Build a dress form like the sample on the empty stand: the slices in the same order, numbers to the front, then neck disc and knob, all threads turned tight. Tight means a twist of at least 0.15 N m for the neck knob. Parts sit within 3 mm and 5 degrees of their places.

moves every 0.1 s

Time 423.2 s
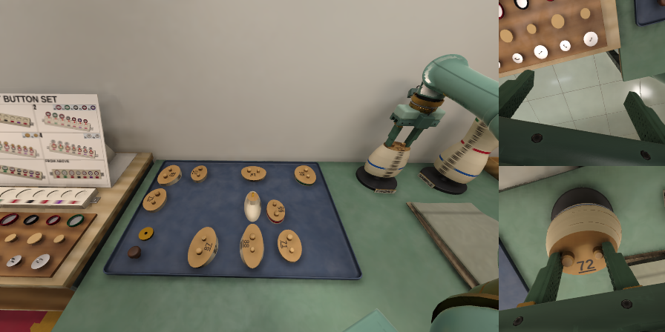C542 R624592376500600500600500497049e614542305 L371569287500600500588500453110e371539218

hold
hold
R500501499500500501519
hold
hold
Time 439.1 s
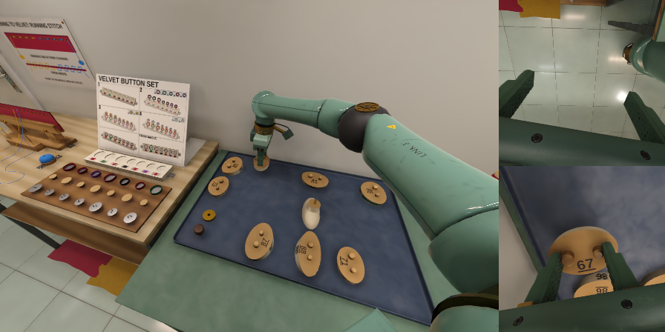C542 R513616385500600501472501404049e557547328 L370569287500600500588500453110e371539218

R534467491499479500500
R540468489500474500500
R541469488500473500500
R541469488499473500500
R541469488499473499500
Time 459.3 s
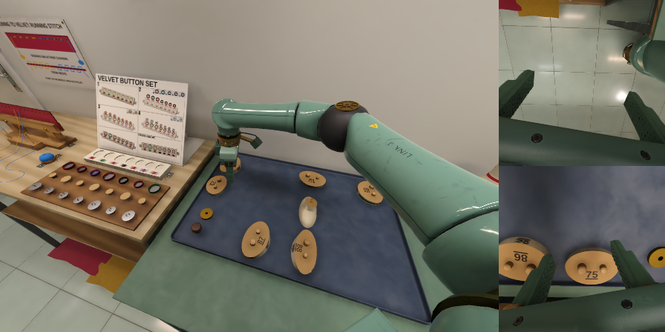C542 R484615365500600499494499400068e543547327 L370569287500600500588500453110e371539219

R465516494501517500500
R478517497501515501500
R491511499501509501500
hold
hold
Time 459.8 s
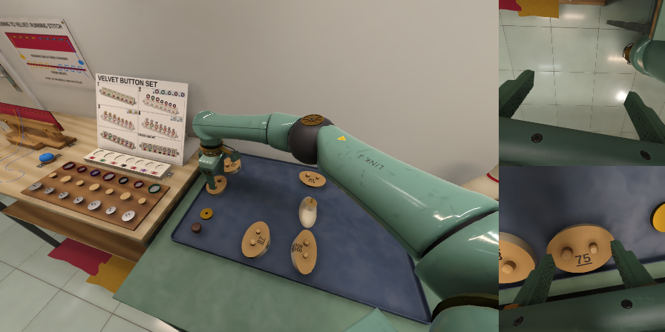C542 R473621363500600500473500404068e531551323 L370569287500600500588500453110e371539218

hold
R498502503
R497505505499499500500
R498511503
R500515500
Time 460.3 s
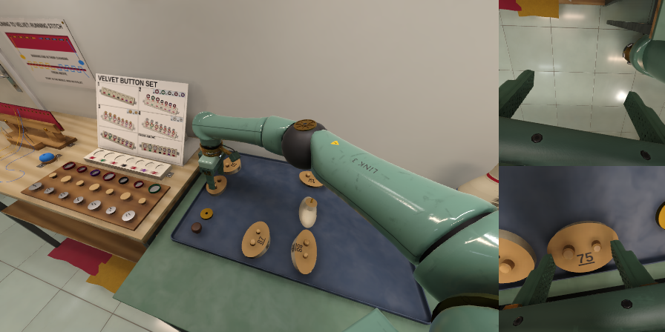C542 R472623365500600499474499404068e527554321 L370569287500600500588500453110e371539219

R501511500
hold
hold
hold
R500499500501500500460
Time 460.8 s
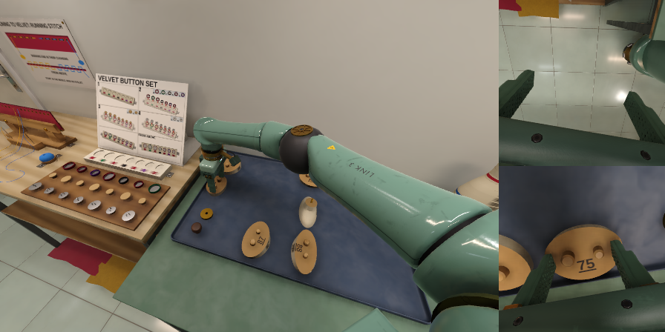C542 R472627365500600500474500404068e527555321 L370569287500600500588500453110e371539219

R500499500500500500460
R501499499500500500460
R500500499500500500490
R500493500500500500490
R500482499500500500490
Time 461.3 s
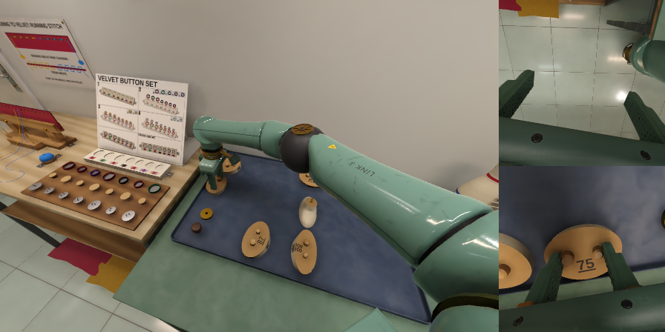C542 R472626365500600500474500404049e527555321 L370569287500600500588500453110e371539219

R505472499
R513466499
R528465499499495500500e539475513
R545469499499487500500e554476514
R556474498499482500500e562482510
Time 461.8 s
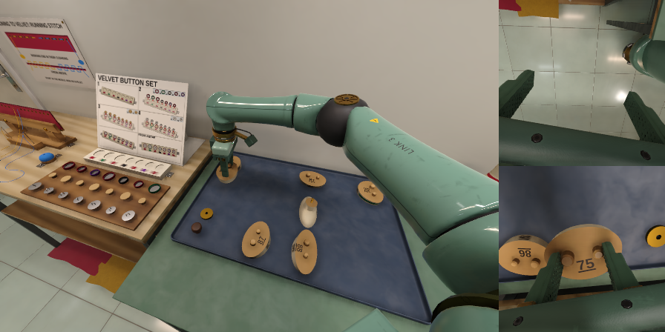C542 R483610365500600501482501402049e544543327 L371569287500600500588500453110e371539218

R560476498499480500500e562486504
R561476498500479500500
R560476498500479499500
R560476498499479499500
R560475498499479499500
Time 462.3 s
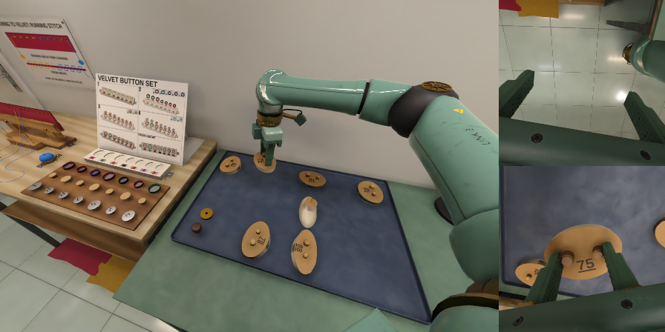C542 R514597364499600501520501402049e576538326 L370569287500600500588500453110e371539218

R560476498500480500500
R560475498500480500500
R561476498500479499500
R560476499500479499500
R560476499500479499500
